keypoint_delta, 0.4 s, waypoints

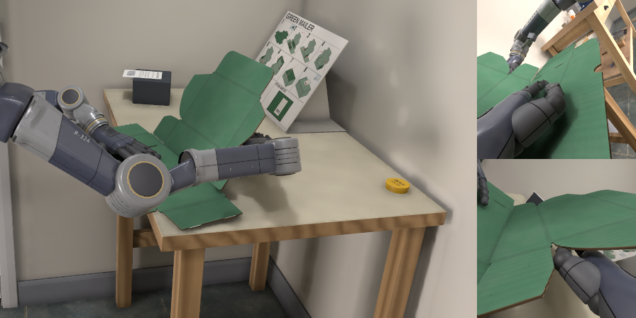R 78 576 1242, -4 89 46, -23 -46 86, 37, tips 48 96 68, 26 143 97, 4 153 102, -18 145 97, -40 124 84. L -211 637 1277, 34 91 -23, -75 41 52, 44, tips 52 -88 68, 34 -141 99, 10 -153 102, -14 -144 98, -40 -124 84. Base. Camera 1389, 4 40 92, 100 -9 0

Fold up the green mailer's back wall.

R498499501504506487499496510t533484500i500500500m500500500r500500500l499501498 L503504498486503509494506502t500500499i484497495m484503502r487501501l500502502 B500500500
